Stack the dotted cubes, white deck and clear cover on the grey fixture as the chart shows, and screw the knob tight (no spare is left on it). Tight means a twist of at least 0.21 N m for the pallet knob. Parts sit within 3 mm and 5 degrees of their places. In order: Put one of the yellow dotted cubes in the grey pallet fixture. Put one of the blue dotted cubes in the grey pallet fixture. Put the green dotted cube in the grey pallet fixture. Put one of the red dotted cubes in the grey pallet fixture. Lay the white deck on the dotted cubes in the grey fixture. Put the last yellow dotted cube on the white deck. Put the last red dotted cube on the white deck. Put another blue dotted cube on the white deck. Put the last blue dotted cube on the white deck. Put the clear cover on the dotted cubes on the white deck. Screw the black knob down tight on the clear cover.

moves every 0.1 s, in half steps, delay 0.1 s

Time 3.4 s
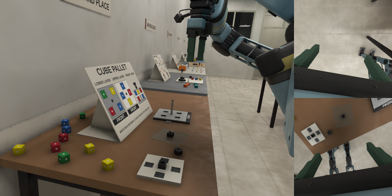C514 R543512431500600500548500588110e587493484 L455534276501600499548500588110e527481247

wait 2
L500500497
L500500494503498500500
L501500492506496500500
L501502489507494502500
L501502486507492502500
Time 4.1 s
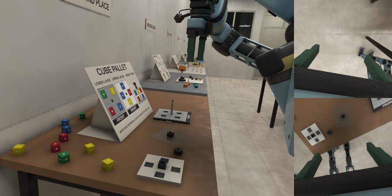C514 R543512431500600500548500588110e587493484 L455534275501600501546498589110e528483246

L500502484510492502500e507528481
L500504484511492501500e506536479
L500506484513490502500e506536479
L498508486514490501500e508538479
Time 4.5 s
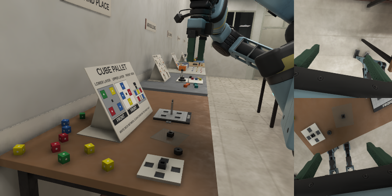C514 R543512431500600500548500588110e587493484 L455534271499600509541492591110e529488242

L498510489517490501500e504544480
L498514491517490501500e503548482
L495516497518492500500e498554486
L493518504520492499500e494558490
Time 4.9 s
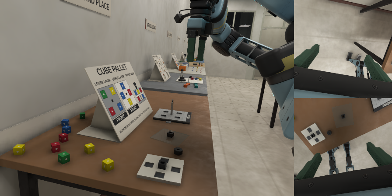C514 R542512431500600500548500588110e587493484 L455536268496598521534482592110e530498238

L489520512520494499500e488560495
L486518520520494499500e484560500
L484516530521496497500e478562508
L482512540520500499500e469562514
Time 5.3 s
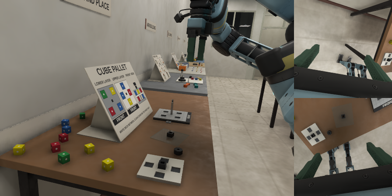C514 R543512431500600500548500588110e587493484 L453540270496593536528467590110e528511237

L478510548520502499500e467556520
L476504561520504499500e460548530
L475500572520508499500e453544538
L472496583518512500500e449538548
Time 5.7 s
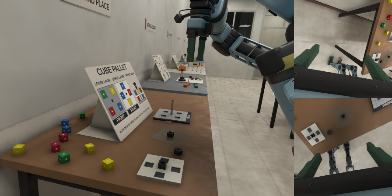C514 R542512431500600500548500588110e587493484 L448542281497586550528452583110e520523242

L472494596518516503500e445528553
L471492610518524505500e445520561
L472494626516532510500e443514571
L475496644516540515500e442504580
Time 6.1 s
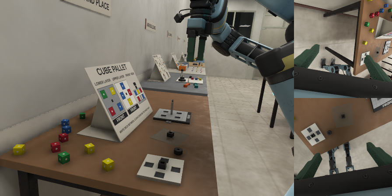C514 R543512431500600501548500588110e587493484 L442541302504578562539442571110e508530254

L480500650516544521500e446496581
L486502645513544524500e453490580
L491504638511542525500e461484577
L496502629510540526500e468480573
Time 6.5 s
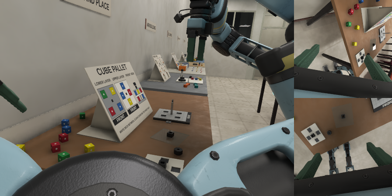C514 R542512431500600500548500588110e587493484 L437542334515572567567442547110e496530272

L500498619508538527500e476474566
L504498611507536529500e480470562
L504496602504534529500e484470564
L504492592504530529500e486472563
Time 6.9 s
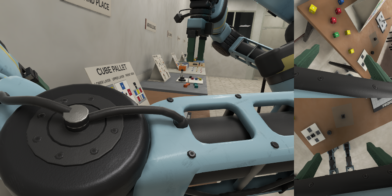C514 R542512431500600500548500588110e587493484 L437542361521572567588456520110e490524288

L506490583502528527500e491468556
L506490574501526526500e497464548
L506490564501522526500e496468544
L503488556500520524500e500472540
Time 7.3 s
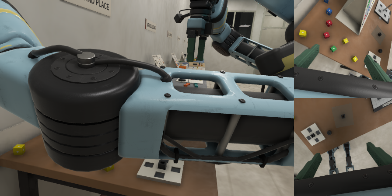C514 R542512431500600500548500588110e587493484 L438540380520575563597475498110e488516301

L502488548498518523500e502472536
L503490540499514520500e501478528
L502490533499512517500e501480526
L501492526498510513500e503482524
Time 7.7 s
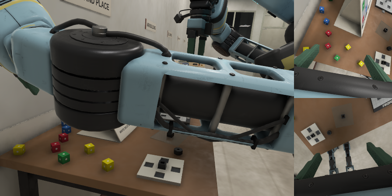C514 R543512431500600500548500588110e587493484 L439538391516578560598492485110e488511309

L500496518498508510500e503488516
L501496513e502492509
L500496506500502503500
hold
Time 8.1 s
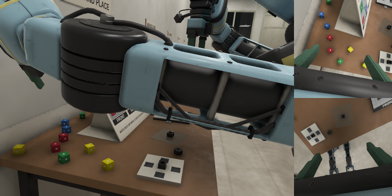C514 R543512431500600500548500588110e587493484 L439537395514580559598499479110e488508313

hold
R512500516e523492511 L514518495494504502460
R525498534e547486523 L530538489487510503460
R539494554e572478530 L543554486480516507460
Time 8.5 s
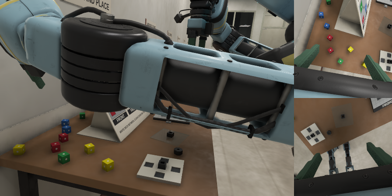C514 R543512433500600501548500588110e589492485 L441538395514581557597500477103e488508313

R548494567e594476535 L552562484475520508460
R554494575e591494535 L556568483473522508468
R553494576e577514531 L555568481474522510500
R550496573e571520526 L554568482475520511500
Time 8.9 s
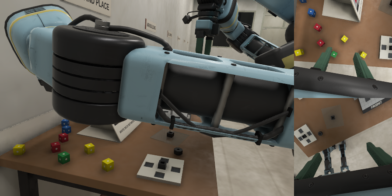C514 R553511447499600500548500588110e607489493 L452551392516591540593500463046e488510308

R548496570e572512519 L554568482475520511500
R538496552500500500500e562500510 L554564482475522514500
R525498534e544498504 L554566482475522514500
R510500515 L551566482476520515500
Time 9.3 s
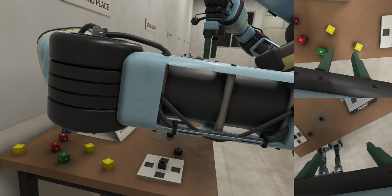C514 R564510461499600500548500588110e622492497 L464566388511597519585501448043e488512306

R501500504 L548564485479520516500
L538548488484516512500
L526532490488512508500
L513516494494506505500
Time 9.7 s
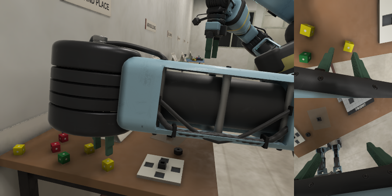C514 R565510463499600500548500588110e625492497 L475579384502600503577500436043e487514308

hold
L500500500
hold
L501502502
L504516502499498498500e500502506
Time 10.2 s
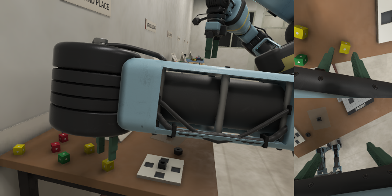C514 R565510463500600500548500588110e625492497 L476581384500600500575500434043e487514308

L507530499e500508506
L506534500500498500500e500512503
L503530500
L502522499
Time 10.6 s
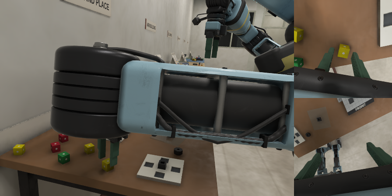C514 R565509463499600500548500588110e625491497 L477586384500600500576500435043e487516309

hold
hold
L500498500500500500460
L500500500500500500460
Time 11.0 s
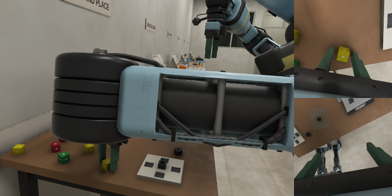C514 R565510463500600500548500588110e625491497 L478589384500600500576500435043e487517309

L500500500500500500463
hold
hold
hold
L500478500
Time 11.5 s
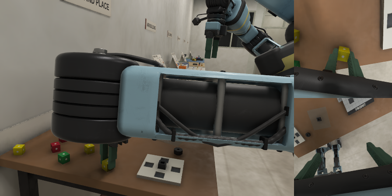C514 R565510463500600500548500588110e625491497 L478589384500600500576500435024e487517309

L503454503500498500500
L513442515500486500500
L528442532500474500500
L543446553500472500500e505468546
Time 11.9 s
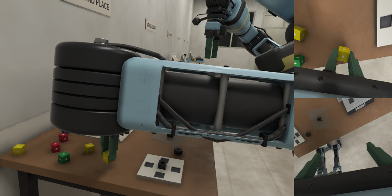C514 R565510463500600500548500588110e625491497 L479581385500600500579500439024e487514310

L556454568500472500500e509468559
L562456574500470500500e512474569
L562458574500468500500e518474572
L562460574503468500500e522472574
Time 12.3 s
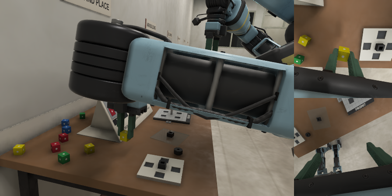C514 R565510463500600500548500588110e625492497 L490570398500600500591500458024e489507322

L563460572503468500500
L563460572502468499500
L558462569500470500500
L543472553501478502500
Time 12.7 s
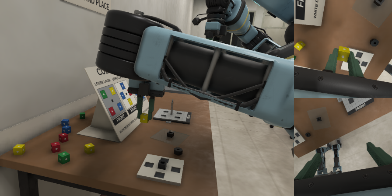C514 R565510463500600500548500588110e624492497 L504561415501600500598499482024e495502339

L530480535501486502500
L514490517502492499500e512488516
hold
hold
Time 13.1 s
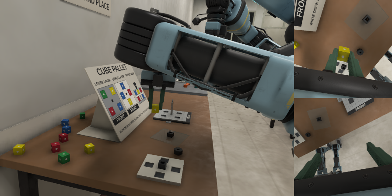C514 R565510463500600500548500588110e625492497 L511556423500600500600500494024e500499347

hold
hold
hold
B500497499
B500491497
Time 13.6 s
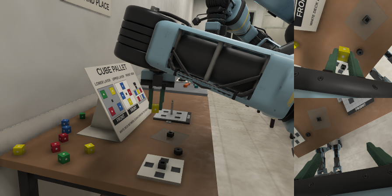C514 R565510463500600500548500588110e625492497 L511556423500600500600500494024e500499347

B499484494
L503500503498500501500 B499479492
B499474491
B498470489
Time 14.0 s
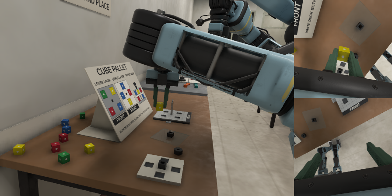C514 R571510471500600501550500587110e630492502 L516556432500600500600500492024e503499354

B498468488
B498466488
B498466488
B499467488
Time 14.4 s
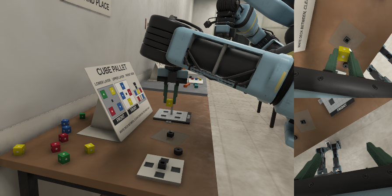C514 R583510485500600500553500585110e643492514 L527556448500600500599500489024e511499371

B499470489
B499473490
B499477491
B499482493
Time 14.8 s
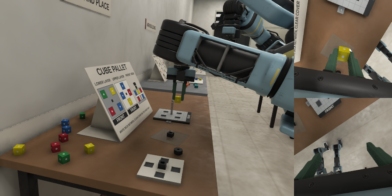C514 R594510497499600500556500583110e655492525 L537556462500600500599500485024e519499386

B499488496
L499500499 B499494498
B504496498
B514492495
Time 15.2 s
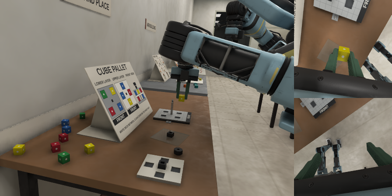C514 R599510501499600500557500582110e661492529 L541556467500600500599500484024e522499393

B527484490
B537476486
B544471483
B548468482
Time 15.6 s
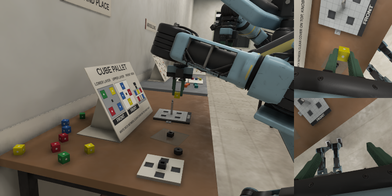C514 R596510516500600501559500580110e660492539 L537556484500600500598500481024e517499407

B548469482
B543472484
B536476486
B527482489
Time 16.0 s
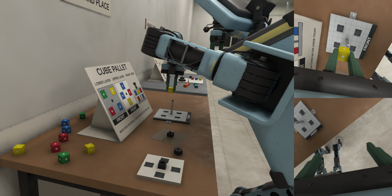C514 R593510542500600500564500577110e659492561 L533556512500600500597500476024e510499436

B515490494
hold
hold
hold
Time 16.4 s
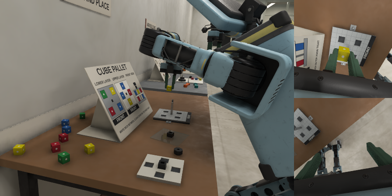C514 R594510549500600500565500576110e659492569 L533556520500600500597500474024e507499448

hold
R499502504
hold
hold
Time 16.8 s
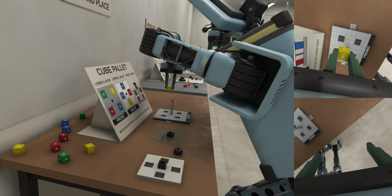C514 R594510548500600500565500576110e659492569 L533556520500600500597500474024e507499447

L494510501
L488522503
L486526502500498500500
L489520502
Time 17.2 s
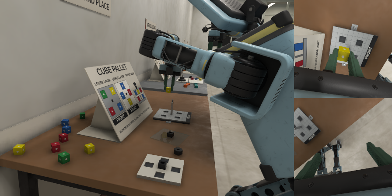C514 R594510548500600500565500576110e659492569 L531559520500600500597500474024e507500448

L494510501
hold
L500500500
hold
L500504500
L501520498
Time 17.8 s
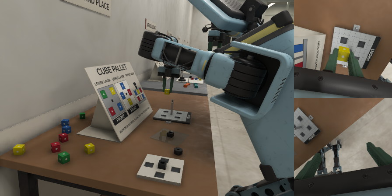C514 R594510548500600501565500576110e659492569 L530561520500600500597500475024e506502447

L502540494500498500500
L501558496
L501568498e496530502
L502562501e499526504
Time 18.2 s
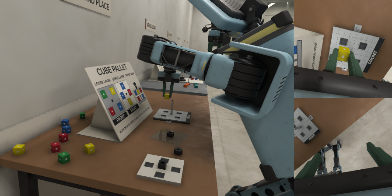C514 R594510548500600501565500576110e659492569 L530569519500600500597500476024e505506447

L502550501e501524506
L500538500
L500530500
L500524500
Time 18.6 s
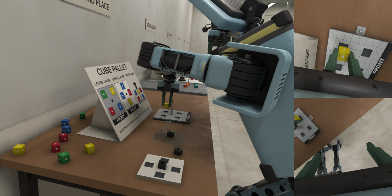C514 R594509548499600501565500576110e659491569 L531581519500600500597500476024e505511449

L500518500
L500514500
L500512500
L500510500
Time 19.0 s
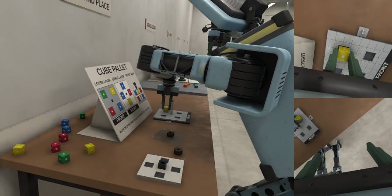C514 R594510548500600500565500576110e659491569 L531585519500600500597500476024e505514449

L501508498500500500515
L503508500500500500510
L502502501
hold
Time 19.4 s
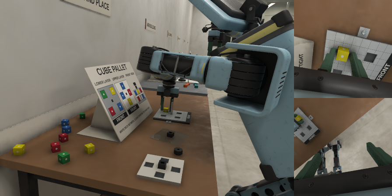C514 R594510548500600500565500576110e659491569 L531587519500600500597500476037e505515449

hold
hold
L500474500500500500509
L500446500
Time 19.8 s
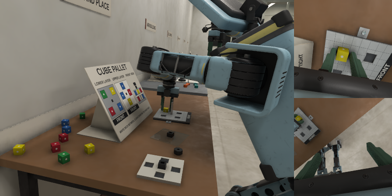C514 R594510548500600500565500576110e659491569 L531586519500600500597500476034e505515449

L500420500503500500500e497454490
Re500502500 L500402497504502498500e496444485
L496394489504502498500e493446477
L489402474504504498500e485450464
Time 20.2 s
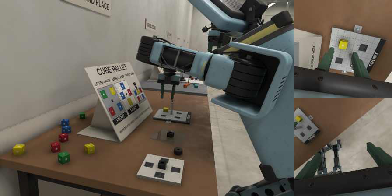C514 R594510548500600500565500576110e659492569 L531567519501600502597500475043e504506447

L474436445506504499500e466464436
L462470418506502499500e449486411
L454494405504502498500e448500400
L453508404504502498500e455506398
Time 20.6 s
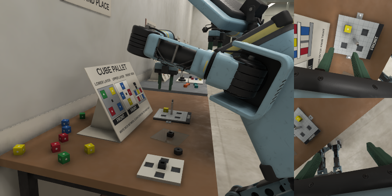C514 R594510548500600500565500576110e659492569 L524555505501600507596501473043e497498433

L453514404502502497500e461510393
L454512402502502497500
L454512402504504498500
L454512402504504498500
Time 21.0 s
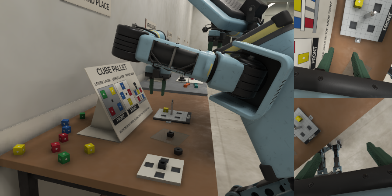C514 R594510548499600500565500576110e659492569 L514557484503599510596500471043e488500409

L454512402504502498500
L454510402e506518386
L454510402501502498500e516516386
L455510403504504498500e524526385
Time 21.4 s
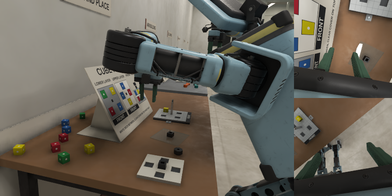C514 R594510548500600500565500576110e659491569 L504560462504599514595500470043e487506382

L454512402504502498500e533530387
L453512404504502498500e541524396
L455512403
L454510402501502498500
